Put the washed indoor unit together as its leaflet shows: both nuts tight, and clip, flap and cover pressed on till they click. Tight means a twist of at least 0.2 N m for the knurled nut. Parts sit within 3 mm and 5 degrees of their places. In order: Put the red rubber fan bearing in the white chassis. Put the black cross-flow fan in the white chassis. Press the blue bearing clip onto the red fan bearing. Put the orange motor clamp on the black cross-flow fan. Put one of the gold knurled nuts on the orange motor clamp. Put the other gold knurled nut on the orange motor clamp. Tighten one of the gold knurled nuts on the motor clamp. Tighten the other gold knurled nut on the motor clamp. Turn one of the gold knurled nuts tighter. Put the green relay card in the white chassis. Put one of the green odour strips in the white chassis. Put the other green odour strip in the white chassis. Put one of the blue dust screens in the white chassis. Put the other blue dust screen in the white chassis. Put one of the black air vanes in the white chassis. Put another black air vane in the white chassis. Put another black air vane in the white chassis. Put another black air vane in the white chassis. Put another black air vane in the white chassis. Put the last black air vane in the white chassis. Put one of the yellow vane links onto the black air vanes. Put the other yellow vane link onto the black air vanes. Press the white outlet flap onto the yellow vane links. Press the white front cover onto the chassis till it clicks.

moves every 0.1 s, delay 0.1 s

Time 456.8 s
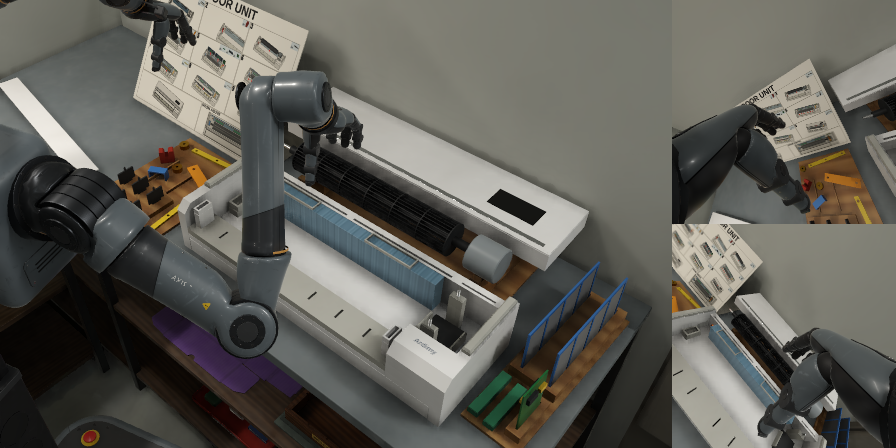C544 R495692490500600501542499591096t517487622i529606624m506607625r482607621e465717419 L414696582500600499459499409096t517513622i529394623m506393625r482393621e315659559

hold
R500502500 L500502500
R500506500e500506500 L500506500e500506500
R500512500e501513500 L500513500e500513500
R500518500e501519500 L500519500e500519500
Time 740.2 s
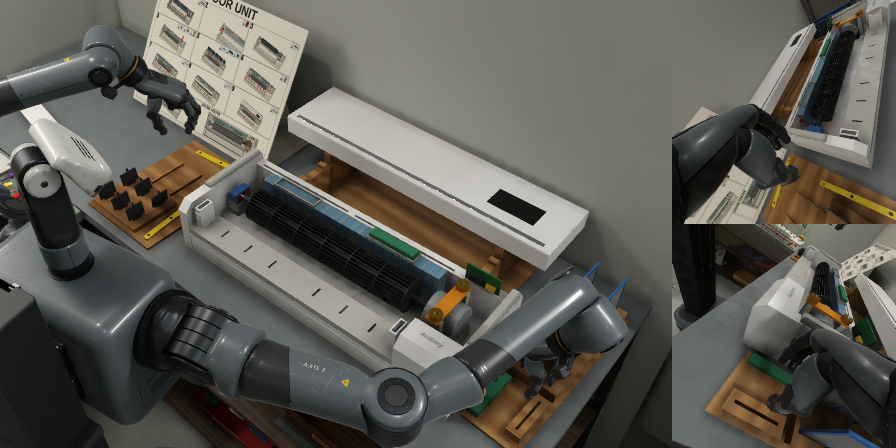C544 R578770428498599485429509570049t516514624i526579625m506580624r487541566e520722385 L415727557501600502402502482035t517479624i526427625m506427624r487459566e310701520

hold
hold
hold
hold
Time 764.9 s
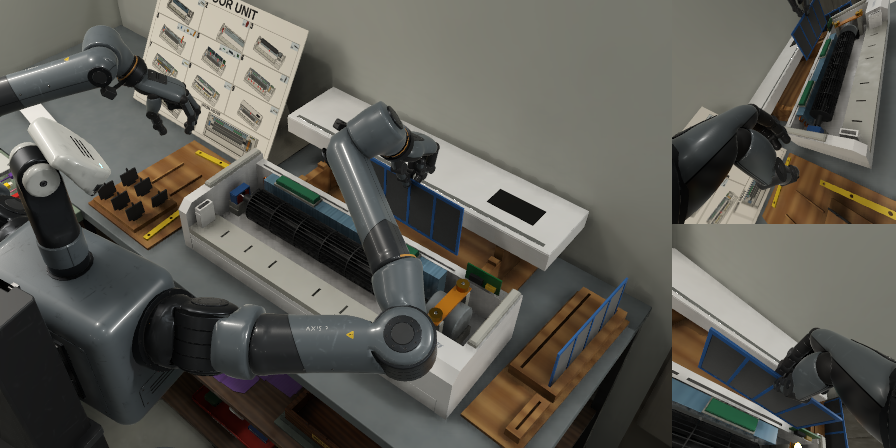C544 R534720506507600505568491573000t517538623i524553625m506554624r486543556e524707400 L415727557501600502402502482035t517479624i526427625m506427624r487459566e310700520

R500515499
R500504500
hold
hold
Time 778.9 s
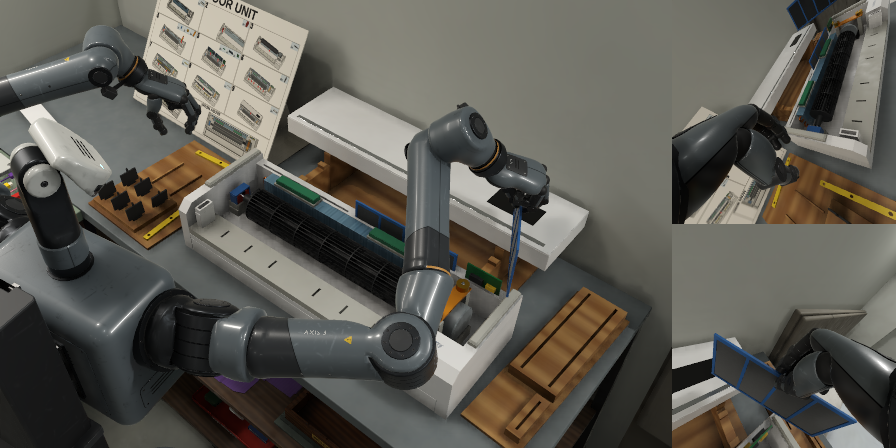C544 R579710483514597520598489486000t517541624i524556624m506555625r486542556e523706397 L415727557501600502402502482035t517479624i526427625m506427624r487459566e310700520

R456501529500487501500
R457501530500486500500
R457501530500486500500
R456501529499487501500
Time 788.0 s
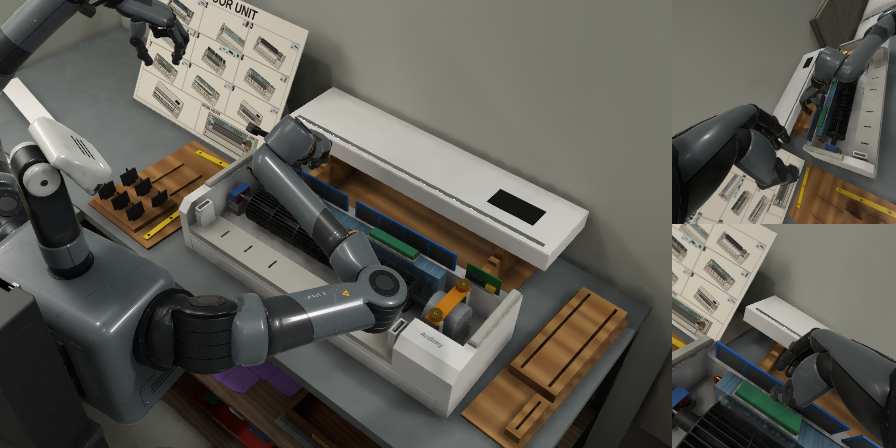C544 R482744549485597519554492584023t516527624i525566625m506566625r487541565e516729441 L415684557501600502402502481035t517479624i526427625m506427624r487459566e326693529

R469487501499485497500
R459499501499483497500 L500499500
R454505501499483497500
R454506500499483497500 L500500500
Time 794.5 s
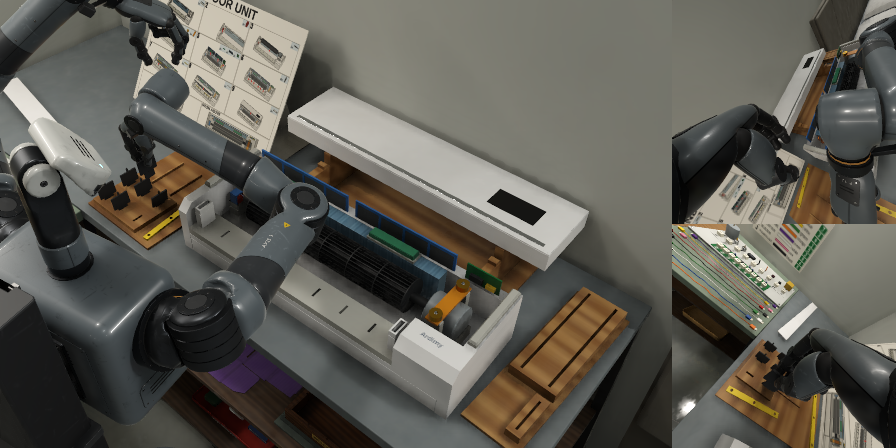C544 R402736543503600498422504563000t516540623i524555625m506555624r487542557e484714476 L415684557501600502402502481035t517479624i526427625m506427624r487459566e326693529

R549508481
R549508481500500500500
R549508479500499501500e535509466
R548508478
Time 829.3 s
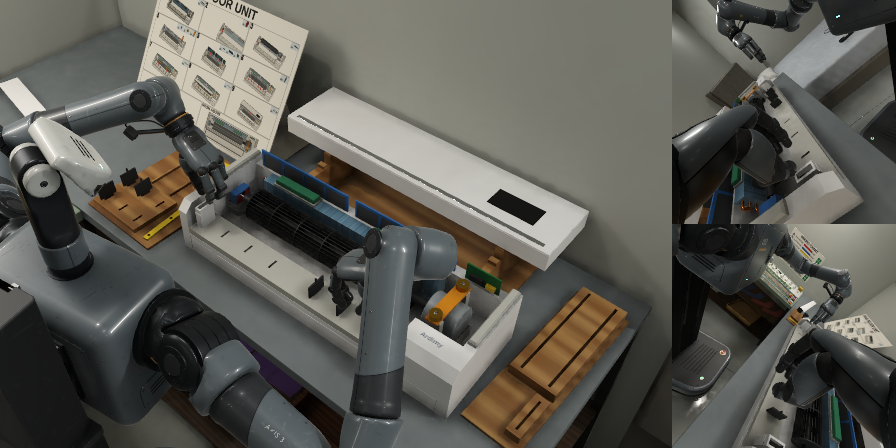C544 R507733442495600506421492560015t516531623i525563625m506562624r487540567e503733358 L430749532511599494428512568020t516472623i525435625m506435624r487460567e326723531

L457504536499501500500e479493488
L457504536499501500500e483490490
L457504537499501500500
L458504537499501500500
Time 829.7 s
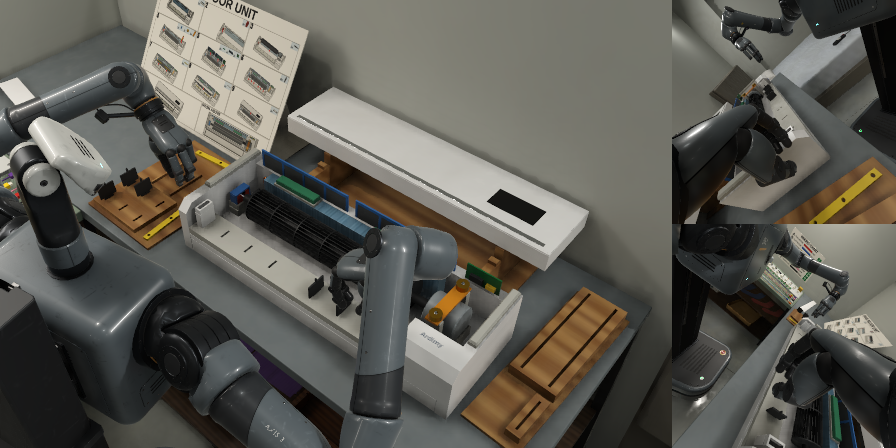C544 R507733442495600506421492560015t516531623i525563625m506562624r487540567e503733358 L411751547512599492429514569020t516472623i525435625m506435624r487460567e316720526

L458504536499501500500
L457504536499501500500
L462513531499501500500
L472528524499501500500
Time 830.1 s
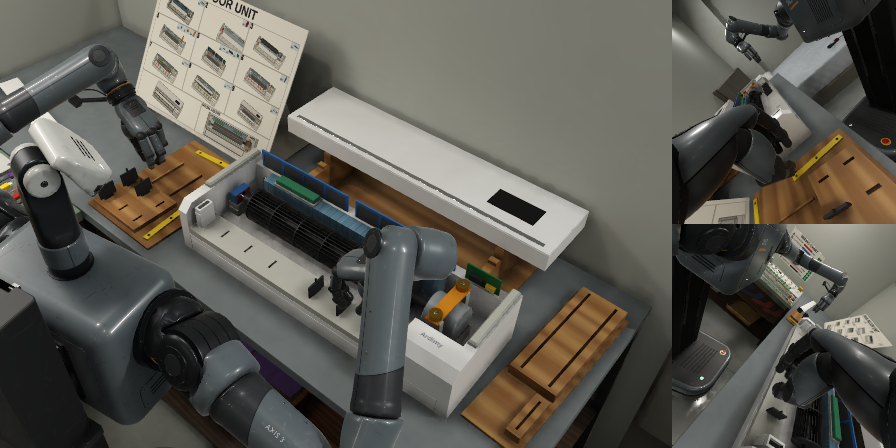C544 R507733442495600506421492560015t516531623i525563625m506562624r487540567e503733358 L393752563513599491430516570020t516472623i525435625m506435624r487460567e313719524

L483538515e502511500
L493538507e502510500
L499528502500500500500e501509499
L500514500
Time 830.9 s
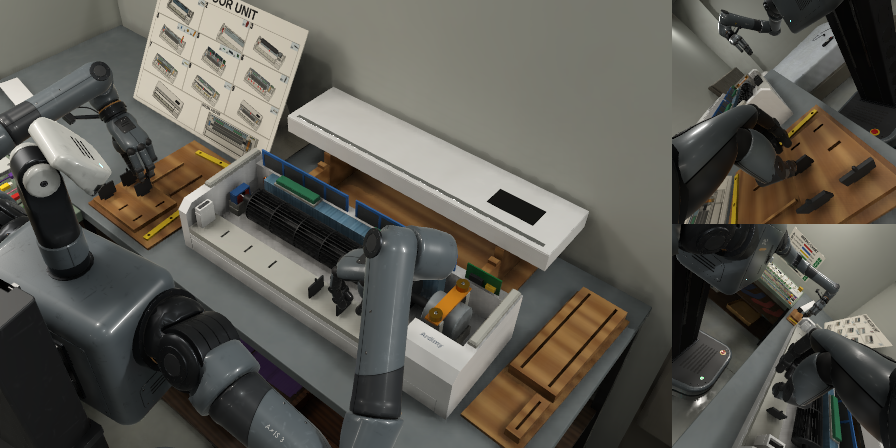C544 R507733442495600506421492560015t516531623i525563625m506562624r487540567e503733358 L385770570514598489431517570020t516472623i525435625m506435624r487460567e314725524

L500504500501499503500
L500509499502498505500
L500511499502499504500
L500511500
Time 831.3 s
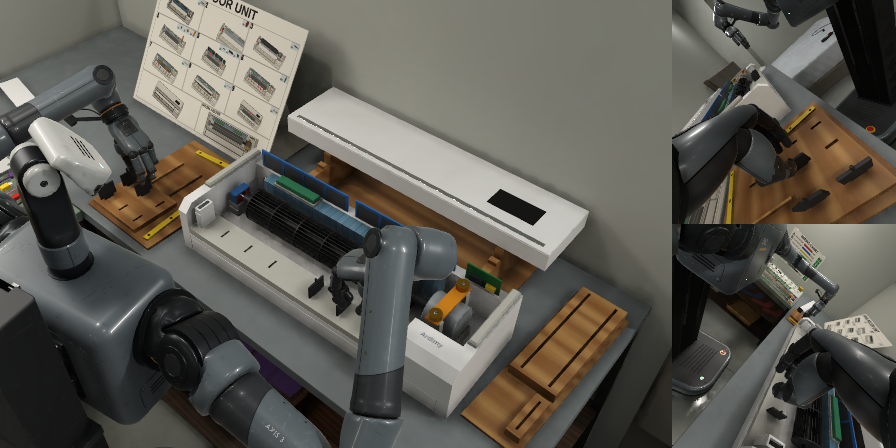C544 R507733442495600506421492560015t516531623i525563625m506562624r487540567e503733358 L385772570509599491429513569020t516472623i525435625m506435624r487460567e314725524

L500511500
L500509500
L500506500
L500504500
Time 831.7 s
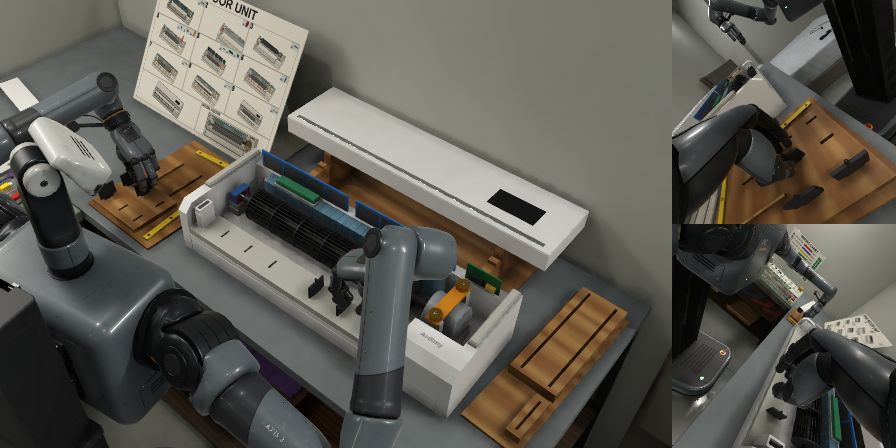C544 R507733442495600506421492560015t516531623i525563625m506562624r487540567e503733358 L385777570509599491429512570020t516472623i525435625m506435624r487460567e314727524

hold
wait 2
Lt500495500i500505500m500504500
L500500500
Li499506500m500504500
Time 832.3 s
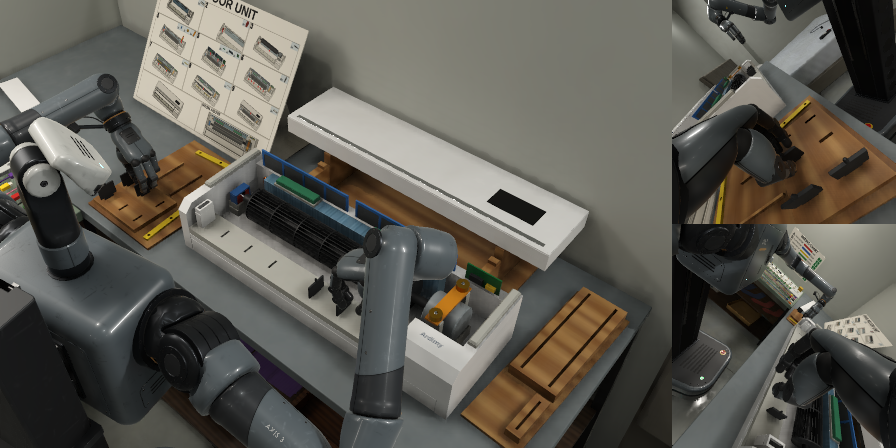C544 R507733442495600506421492560015t516531623i525563625m506562624r487540567e503733358 L385777570509599492429512570019t516471623i525436625m506435624r487460567e315727524

Lt500496500i499506500m500504500
Lt500496500i499506500m500504500
Lt500496500i499506499m500504500
Lt500496500i500505499m500504500
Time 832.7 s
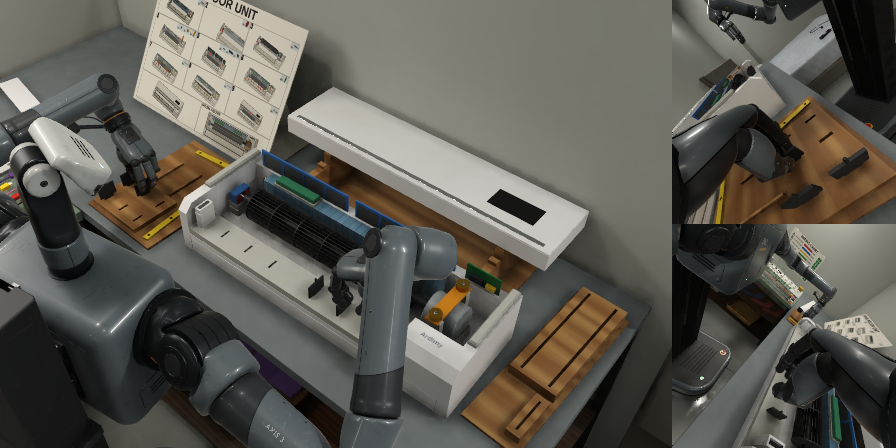C544 R507733442495600506421492560015t516531623i525563625m506562624r487540567e503733358 L385777570509599492429512570007t516465623i524444625m506441624r487460567e315727524

Lt500501500i500501500m500504500
Lm500504500
Lt500499500i500501500
Lt501489497i500506498m500503498r500500499
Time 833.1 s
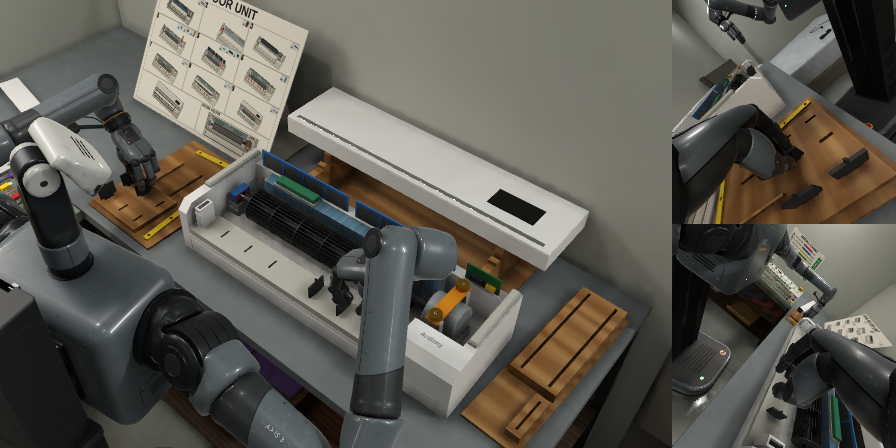C544 R507733442495600506421492560015t516531623i525563625m506562624r487540567e503733358 L385777570509599492429512570003t516465624i524445625m506446624r487460567e315727524

Lt503479493i499511496m500506496r500500497
Lt504474489i499514494m500510494
Lr500500497
L500494500t503476490i499515494r500500497
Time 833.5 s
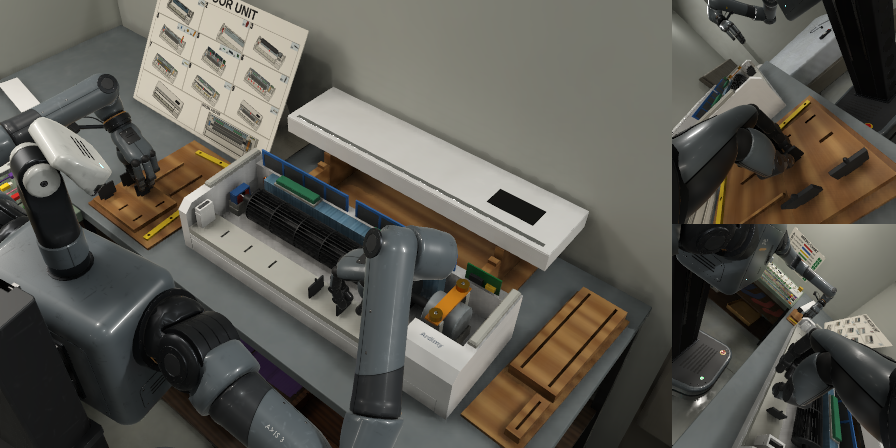C544 R507733442495600506421492560015t516531623i525563625m506562624r487540567e503733358 L385777570509599492429512570000t517461623i524446625m506447624r487460564e315727524

L500482500r500500497
L500469500r500500497
L500458499
L504452496r500499497e498480501
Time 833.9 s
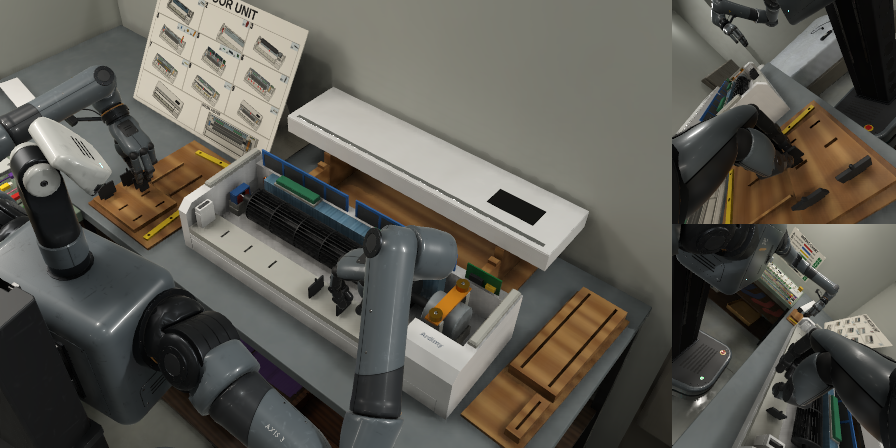C544 R507733442495600506421492560015t516531623i525563625m506562624r487540567e503733358 L385770570509599492429512570000t516461623i524447625m506447624r487460561e314725524

L510451491500499500500
L519460483500499501500
L530474474500500501500r500499498
L537484469
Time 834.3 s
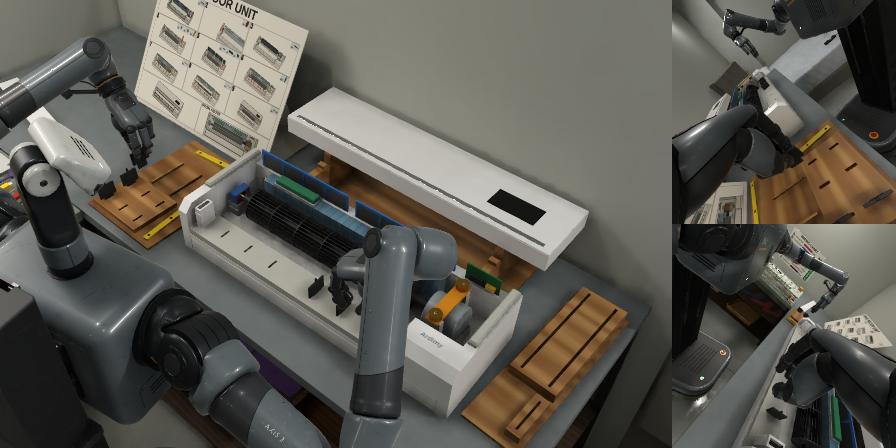C544 R507733442495600506421492560015t516531623i525563625m506562624r487540567e503733358 L389750566508599492428511569000t516461623i524447625m506447624r487459558e314717524

L539489466500500500500
L540491466501499500500e509501506
L540492466e512500508
L540492466e516501510
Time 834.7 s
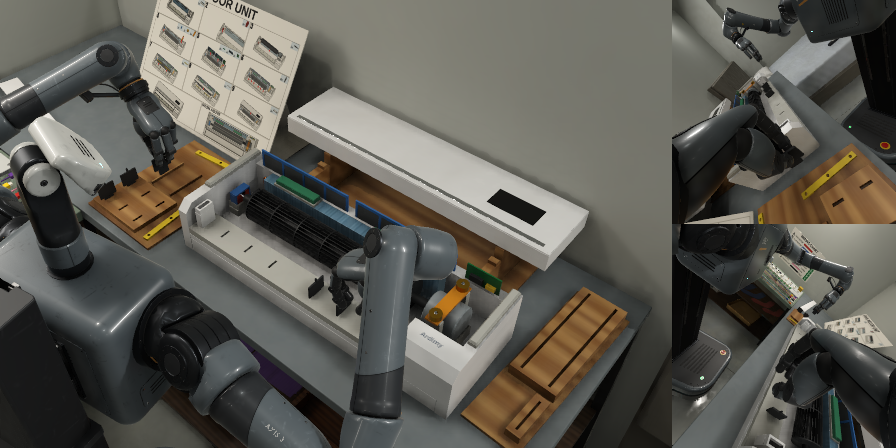C544 R507733442495600506421492560015t516531623i525563625m506562624r487540567e503733358 L406744552507600494428509569000t516461623i524447625m506447624r487458556e317717527

L540492466500500500500
L540492466
L540492466
L540492467501499500500
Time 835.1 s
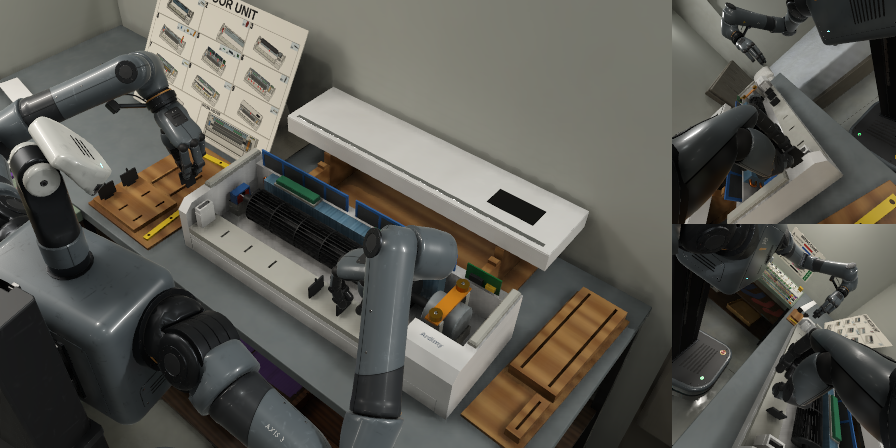C544 R507733442495600506421493560015t516531623i525563625m506562624r487540567e503733358 L424741537506600494428509569000t516461623i524447625m506446624r487458556e326719532

L540492466e530499512
L540492466e533497511
L540491466e536497510
L540491466500500500500
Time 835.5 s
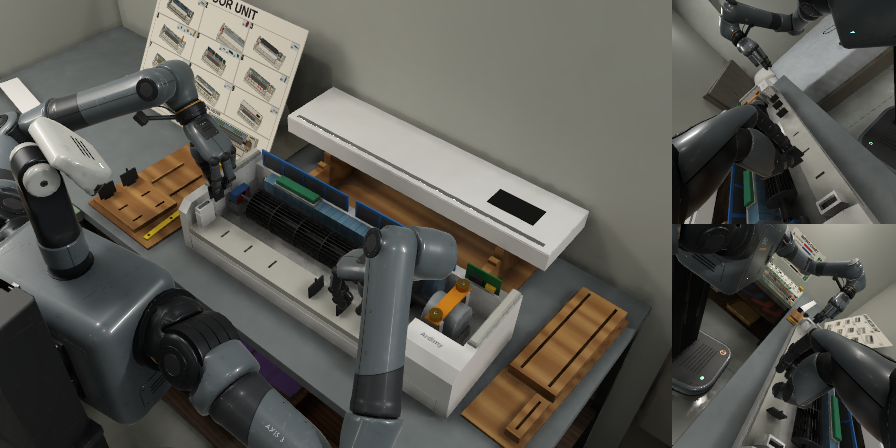C544 R507733442495600506421493560015t516531623i525563625m506562624r487540567e503733358 L441737522505600495427507568000t516461623i524447625m506446624r487458556e340718537

L540492467501499500500
L539498468
L537510469
L528525477500500500500
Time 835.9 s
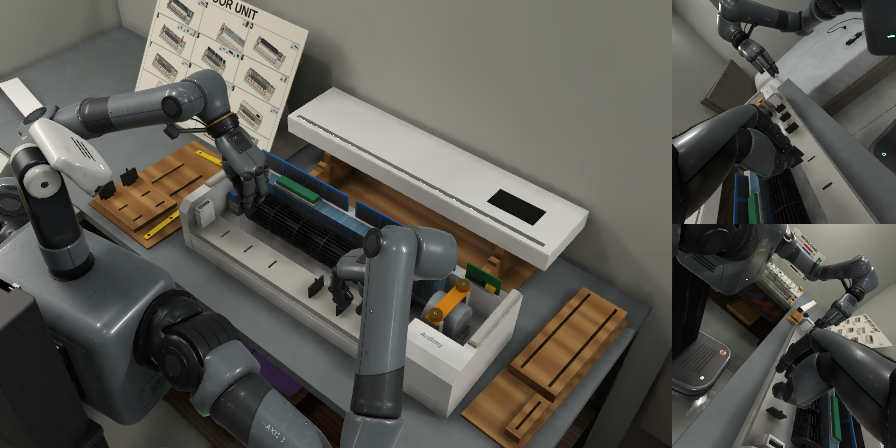C544 R507733442495600506421493560015t516531623i525563625m506562624r487540567e503733358 L459734507505600496427506568000t516461623i524447625m506446624r487458556e358717540

L515541489
L505547498500499499500e496518498
L500542501501499499500
L499529501
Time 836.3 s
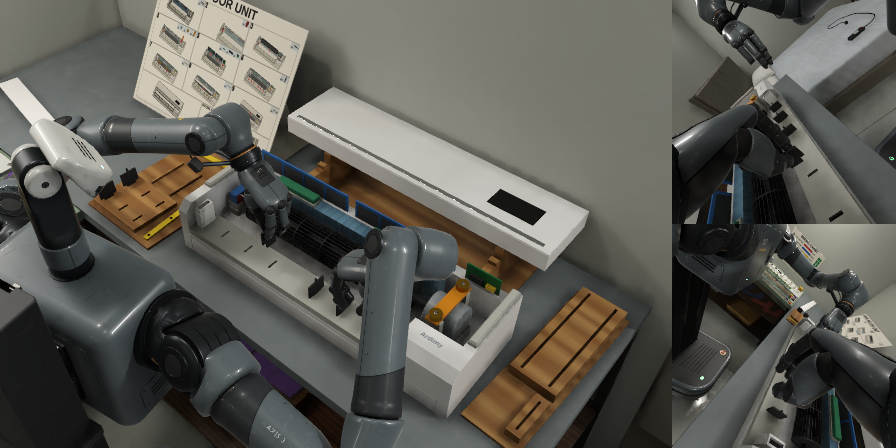C544 R507733442495600506421492560015t516531623i525563625m506562624r487540567e503733358 L467749500504600496427506568000t516461623i524447625m506446624r487458556e364722539

L500515500
L500505500500500500500
hold
hold
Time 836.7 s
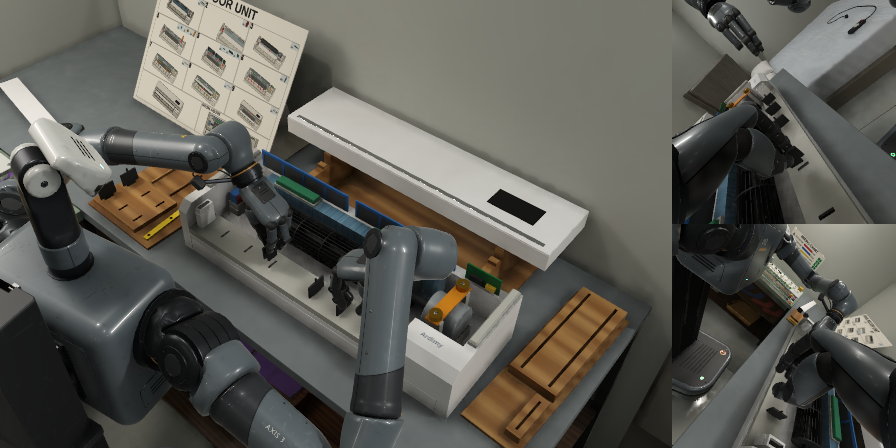C544 R507733442495600506421492560015t516531623i525563625m506562624r487540567e503733358 L467757500504600497427505568000t516461623i524447625m506446624r487458556e363726538

hold
hold
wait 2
Lt505476490i499515493r500499500
hold
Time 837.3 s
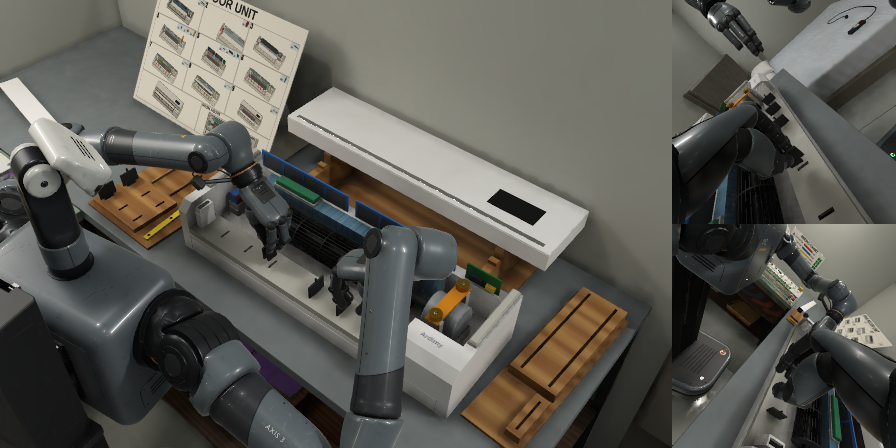C544 R507733442495600506421492560015t516531623i525563625m506562624r487540567e503733358 L466757500504600497427506568000t516461623i524447625m506446624r487458556e363726538

hold
L500502501499499501500
L499505501498498502500
L498507500498497502500
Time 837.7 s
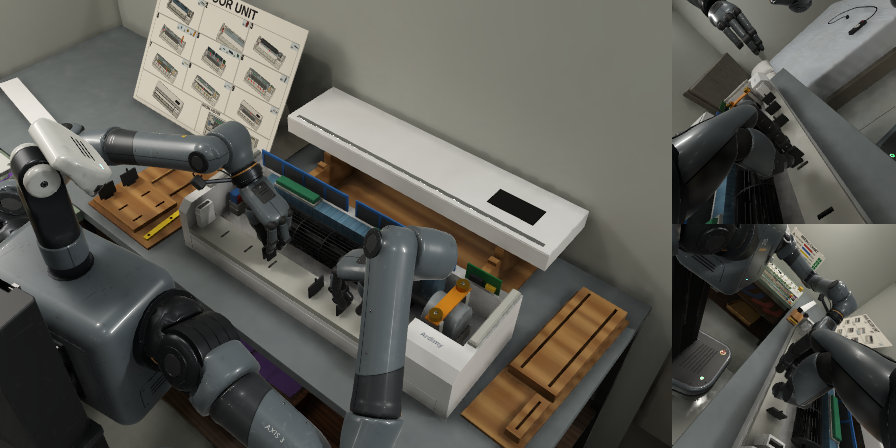C544 R507733442495600506421492560015t516531623i525563625m506562624r487540567e503733358 L466758500503600496426505567000t516461623i524447625m506447624r486457556e363726538

L499506500498498502500
L500504500499499501500
L502503500
L502503500
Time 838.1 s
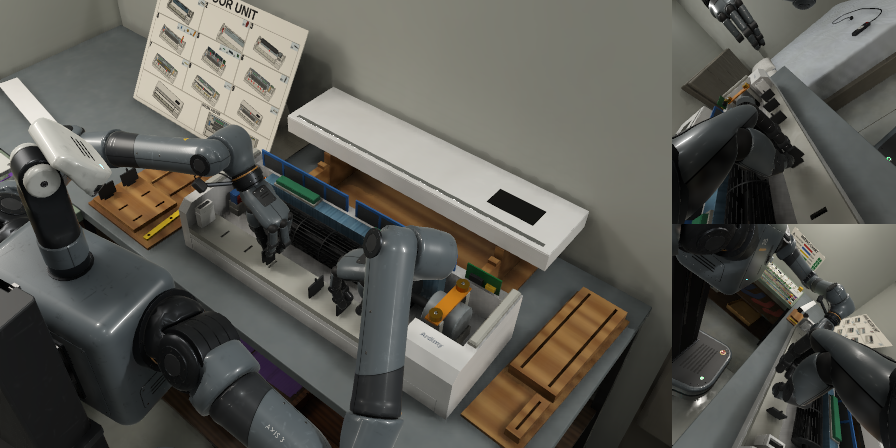C544 R507733442495600506421492560015t516531623i525563625m506562624r487540567e503733358 L466760500501600494424505565000t516461623i524447625m506447624r486457556e362727538

L501503500
L501503500
L501503500
L501503500
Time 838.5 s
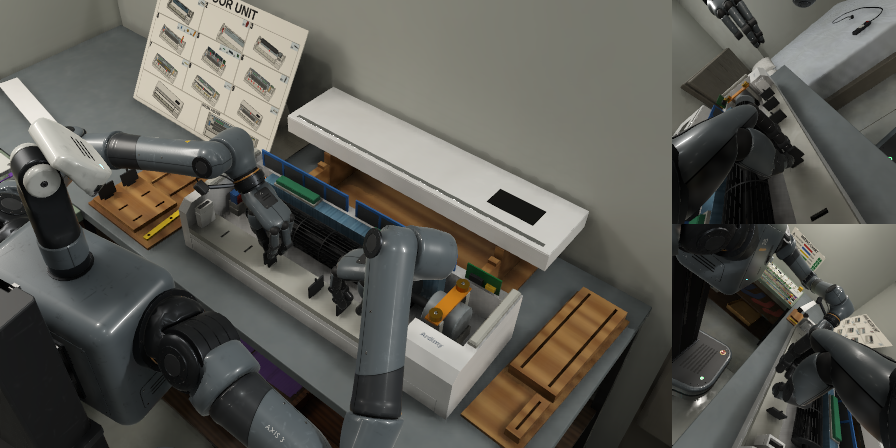C544 R507733442495600506421492560015t516531623i525563625m506562624r487540567e503733358 L467762500501600494424505565000t516461623i524447625m506447624r486457556e363728538

L500503500
L499507500m500509496
L499511500
L499508500
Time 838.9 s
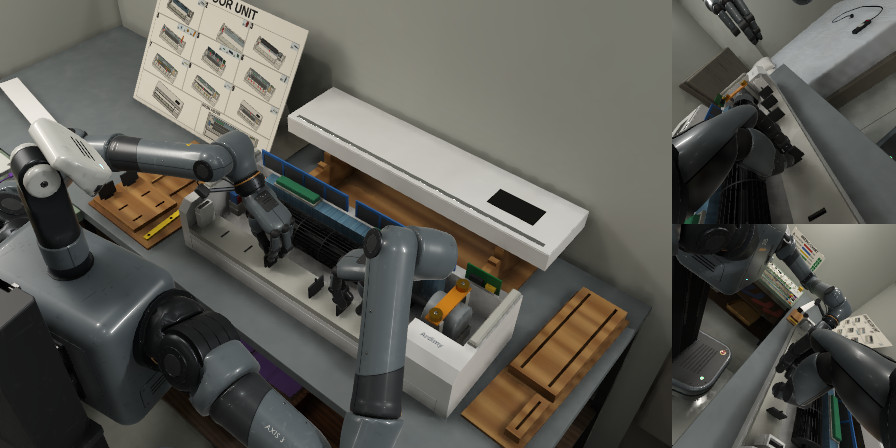C544 R507733442495600506421492560015t516531623i525563625m506562624r487540567e503733358 L467764500501600494424505565000t516461623i524447625m506446624r486457556e363729538

hold
L500501500
hold
hold
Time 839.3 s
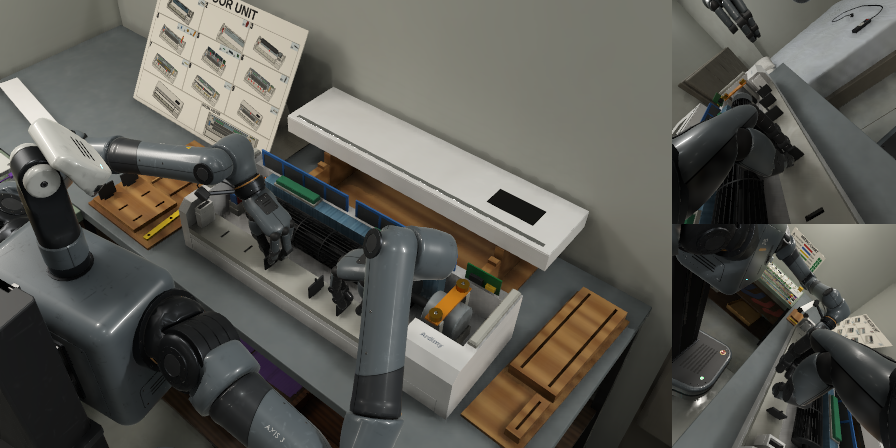C544 R507733442495600506421492560015t516531623i525563625m506562624r487540567e503733358 L467765500502600494424505565000t516461623i524447625m506446624r486457556e363730538

Lt503482493i499512495m500507497
Lt501494498i500504499m500502499
Lt500501500i500499500m500499500
Lt500501500i500499500m500499500
Lt500501500i500498500m500498500
Lt500502500i500498500m500498500
Lt500506500i501493500m500494500r500501502
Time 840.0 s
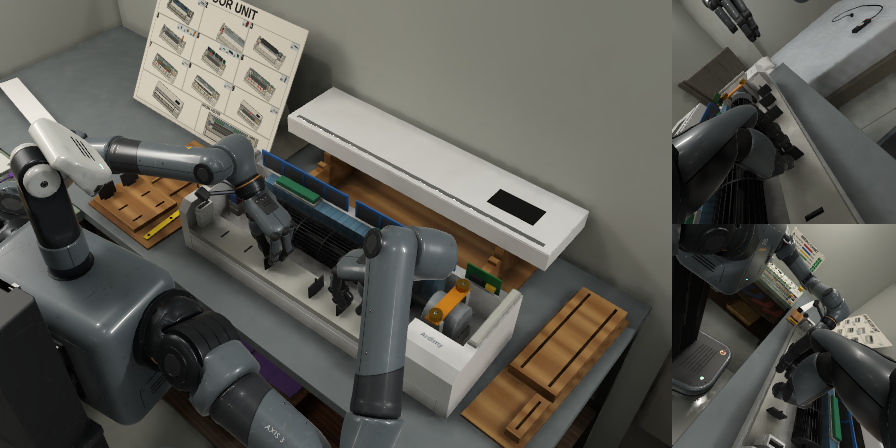C544 R507733442495600506421492560015t516531623i525563625m506562624r487540567e503733358 L467766500501600494424505565003t516464623i524444625m506444624r486457556e363730538

Lt500509500i501490499m500491500r500501505
Lt501506500i501492499r500501505
Lr500501505
Li500499500r500501505
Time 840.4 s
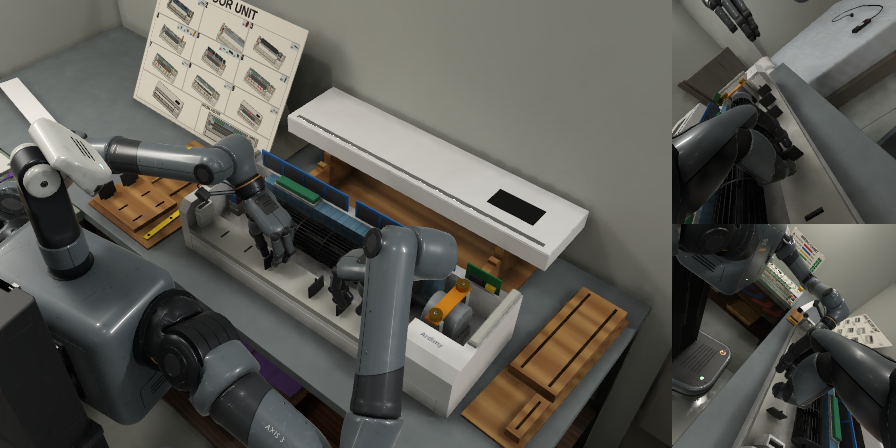C544 R507733442495600506421492560015t516531623i525563625m506562624r487540567e503733358 L467766500501600494424505565019t517471623i525435624m506436624r487458561e363730538

Lr500501504
Lr500501503
hold
Lr500500501
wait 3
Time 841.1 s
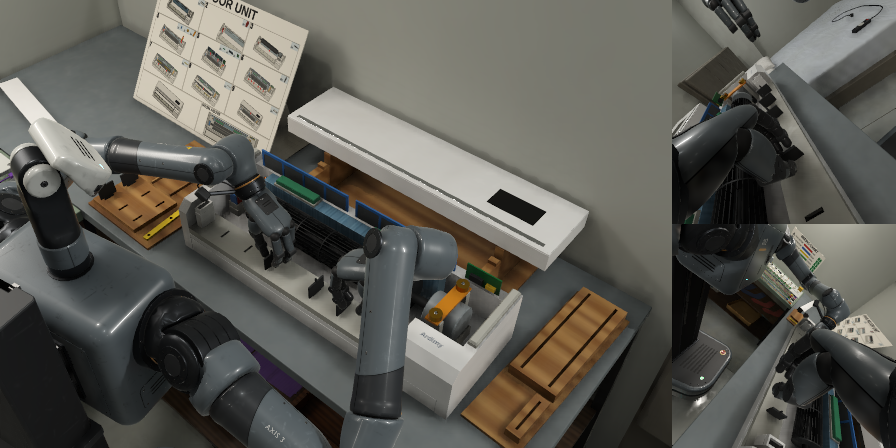C544 R507733442495600506421492560015t516531623i525563625m506562624r487540567e503733358 L467766500501600494424505565020t517471623i525435624m506435624r487460566e363730538

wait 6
L500498500
L500488500
L500477500
L499465500
L496459502500500499500
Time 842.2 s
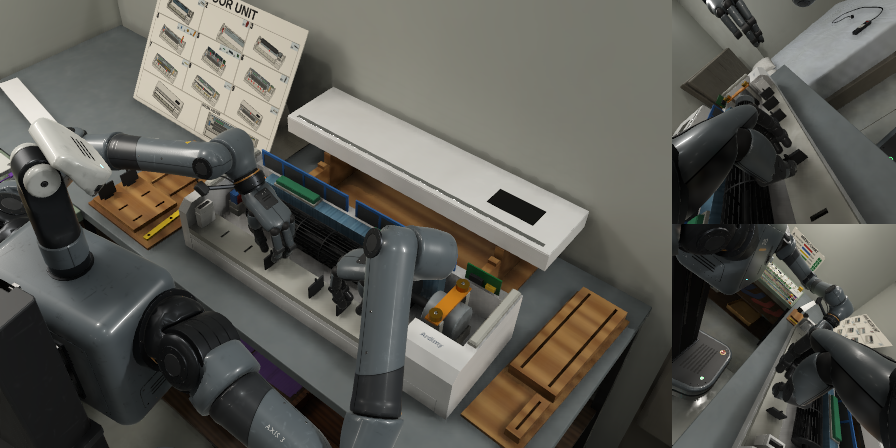C544 R507733442495600506421492560015t516531623i525563625m506562624r487540567e503733358 L467761500502600494424505565020t517471623i525435624m506435624r487460566e363728538

L482467511499501499500
L467480521499501499500e467492501
L457492527499501499500e456496498
L454500529499501499500e452500494
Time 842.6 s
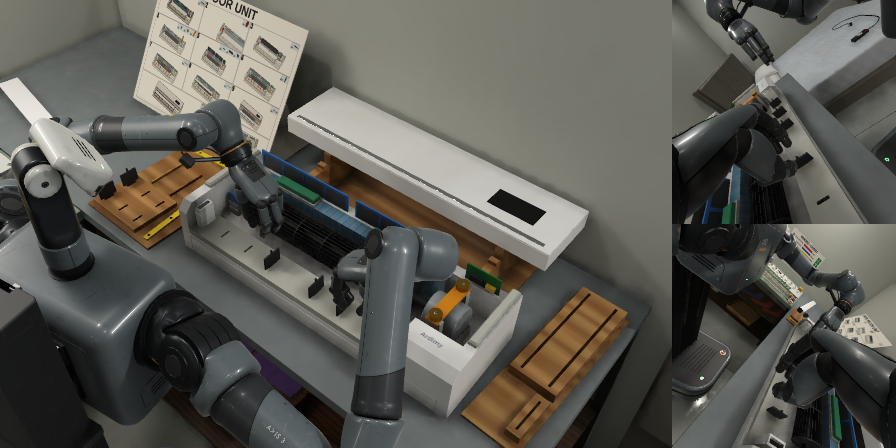C544 R507733442495600506421492560015t516531623i525563625m506562624r487540567e503733358 L460747505503600493425507565020t517471623i525435624m506435624r487460566e356722539

L454504529499501499500e453498491
L454504529500501499500
L454504529500502499500
L454504530
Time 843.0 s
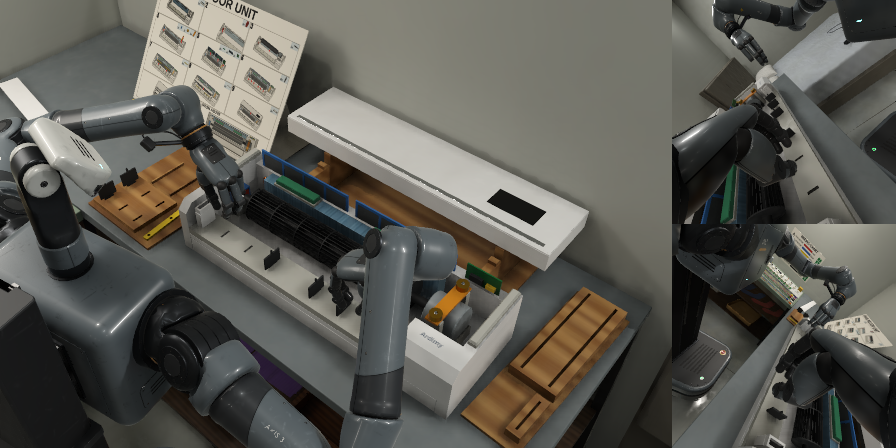C544 R507733442495600506421492560015t516531623i525563625m506562624r487540567e503733358 L440747518506600493425509566020t517471623i525435624m506435624r487460566e335721535

L454505530499501500500
L454504530499501500500
L454504529499501499500e469487480
L454504530500501499500e473485480
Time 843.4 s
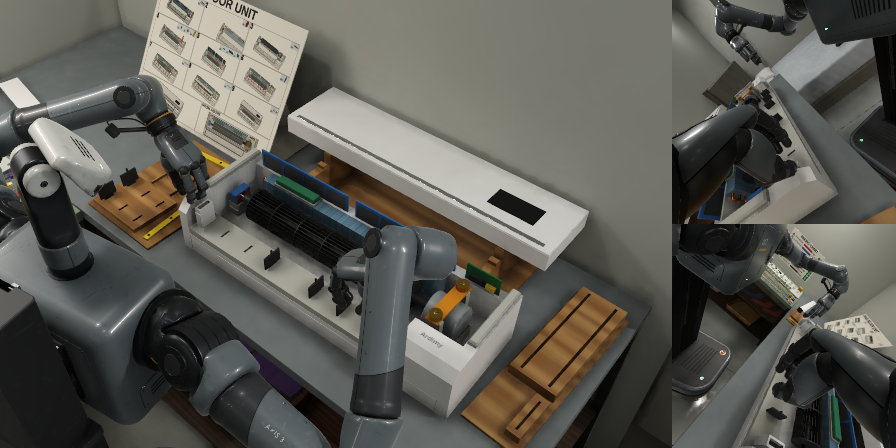C544 R507733442495600506421492560015t516531623i525563625m506562624r487540567e503733358 L420749531508599492427511567020t517471623i525435624m506435624r487460566e318719527

L454504530500501500500e478484482
L454504530499501500500
L454505530499502499500
L453505530
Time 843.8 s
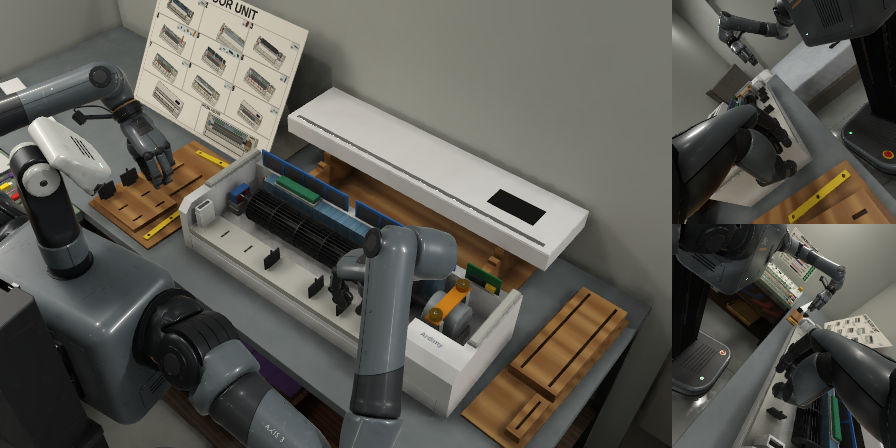C544 R507733442495600506421492560015t516531623i525563625m506562624r487540567e503733358 L400750544510599491428513568020t517471623i525435624m506435624r487460566e307712519

L453504530500501500500
L454504530500501499500
L454505530e497496496
L455508529499501500500
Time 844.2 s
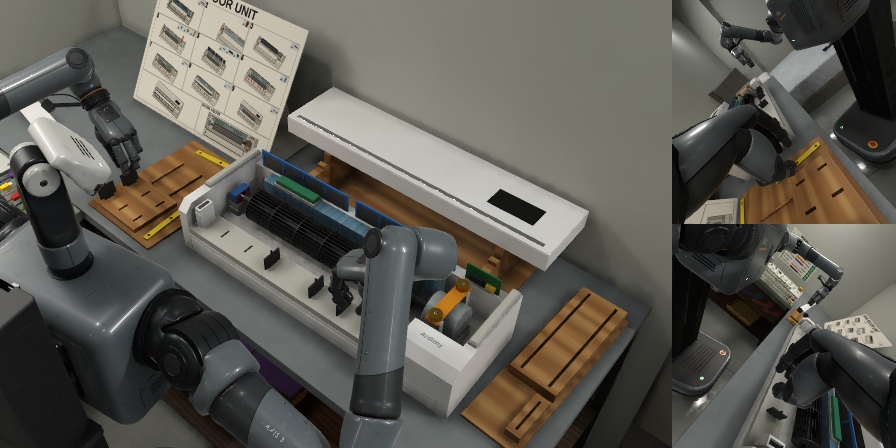C544 R507733442495600506421492560015t516531623i525563625m506562624r487540567e503733358 L380751557512599491430515570020t517471623i525435624m506435624r487460566e303709515

L464521523499501499500
L475536515
L487539508500501500500
L495534503
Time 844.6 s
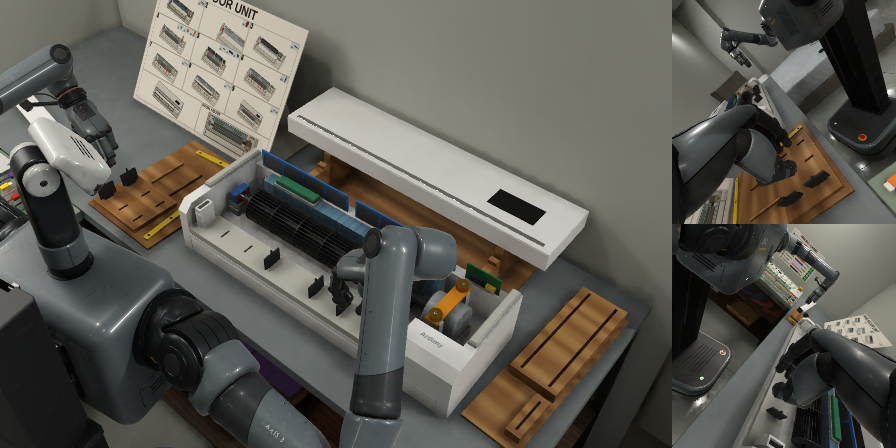C544 R507733442495600506421492560015t516531623i525563625m506562624r487540567e503733358 L365760566514598489431517570020t517471623i525435624m506435624r487460566e303712515

L500520500
L500508500
hold
hold
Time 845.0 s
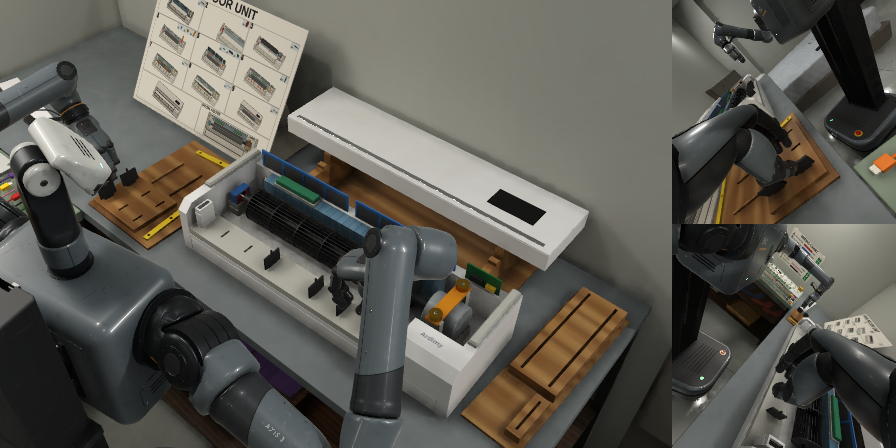C544 R507733442495600506421492560015t516531623i525563625m506562624r487540567e503733358 L364770567514598489431517571020t517471623i525435624m506435624r487460566e304717516

L500500500
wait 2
L500504500501499503500
L500508500502498505500
L500510500502498503500
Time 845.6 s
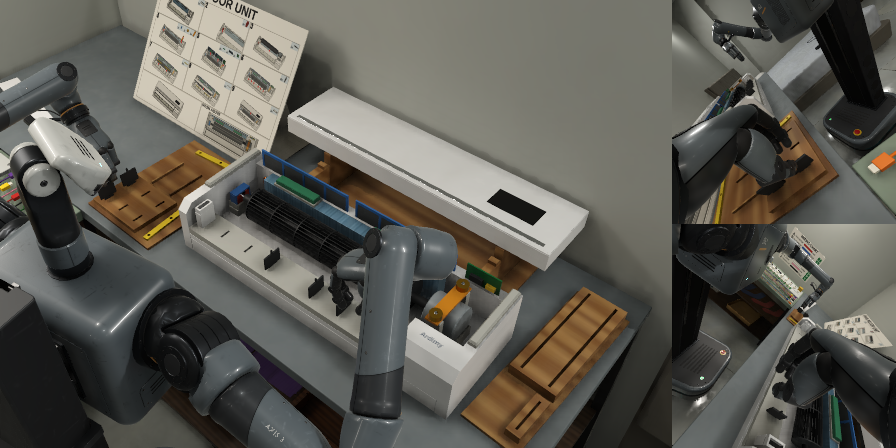C544 R507733442495600506421492560015t516531623i525563625m506562624r487540567e503733358 L363770567512599490431515570020t517471623i525435624m506435624r487460566e304716516

L500511500501499501500
L500510500
L500509500
L500506500
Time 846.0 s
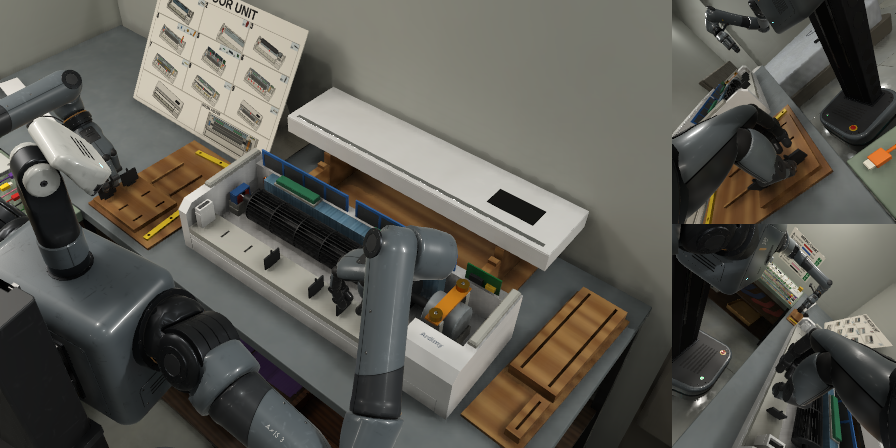C544 R507733442495600506421492560015t516531623i525563625m506562624r487540567e503733358 L363775567509599492429512569020t517471623i525435624m506435624r487460566e304718515

L500504500
hold
hold
hold
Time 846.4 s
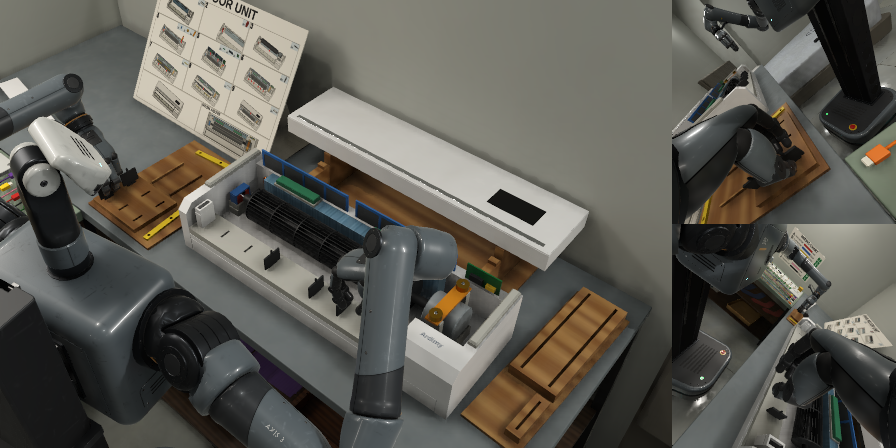C544 R507733442495600506421492560015t516531623i525563625m506562624r487540567e503733358 L363777567509599492429512569020t517471623i525435624m506435624r487460566e304719515

Lt500496500i500504500m500504500
hold
Lt500496500i500504500m500504500
Lt500496500i500504500m500504500
Lt500496500i500504500m500504500
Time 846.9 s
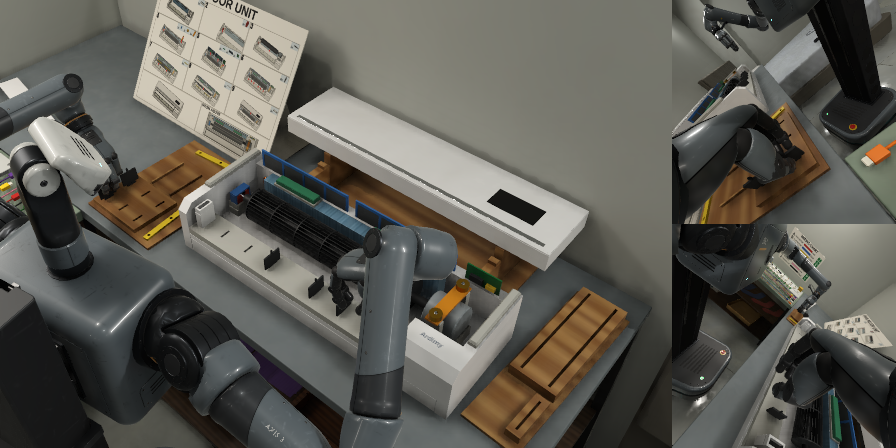C544 R507733442495600506421492560015t516531623i525563625m506562624r487540567e503733358 L363777567509599492429512569012t517467623i525439624m506439624r487460566e304718515

Lt500496500i500504500m500505500
Lt500496500i500504500m500505500
Lt500496500i500504500m500505500
Lt500496500i500505500m500505500
